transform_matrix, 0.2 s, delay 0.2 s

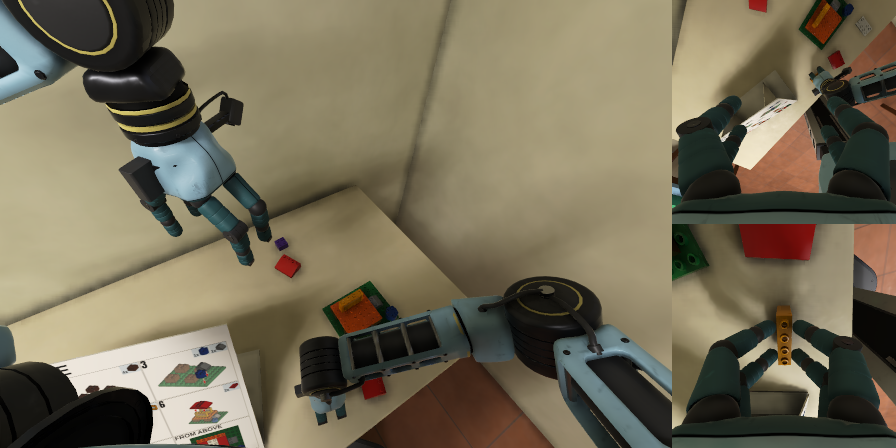R 232 66 41, 0 0 -100, -87 -49 0, 16, tips 19 -16 131, 19 17 131, -19 16 131, -19 -15 131. L 302 211 454, 0 0 -100, -17 -99 0, 89, tips 19 53 131, 19 -52 131, -19 -52 131, -19 52 131. Base. Head 14 49. Camera 129 21 707, 64 16 -75, 24 -97 0
right matrix: 0.494 -0.869 0.001 0.232 -0.869 -0.494 -0.003 0.066 0.003 0.000 -1.000 0.041; gripper: 0.016; thumb: 0.019 -0.016 0.131; index: 0.019 0.017 0.131; middle: -0.019 0.016 0.131; ring: -0.019 -0.015 0.131
left matrix: 0.986 -0.166 0.003 0.302 -0.166 -0.986 -0.003 0.211 0.003 0.003 -1.000 0.454; gripper: 0.089; thumb: 0.019 0.053 0.131; index: 0.019 -0.052 0.131; middle: -0.019 -0.052 0.131; ring: -0.019 0.052 0.131
base: 0.000 0.000 0.000
head: 0.243 0.847

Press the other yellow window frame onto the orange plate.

right matrix: 0.494 -0.870 0.002 0.232 -0.870 -0.494 -0.002 0.066 0.003 -0.001 -1.000 0.041; gripper: 0.000; thumb: 0.019 -0.002 0.126; index: 0.019 -0.003 0.123; middle: -0.019 -0.006 0.122; ring: -0.019 0.007 0.122
left matrix: 0.986 -0.166 0.003 0.302 -0.166 -0.986 -0.002 0.211 0.003 0.002 -1.000 0.454; thumb: 0.019 0.052 0.131; index: 0.019 -0.053 0.131; middle: -0.019 -0.053 0.131; ring: -0.019 0.053 0.131
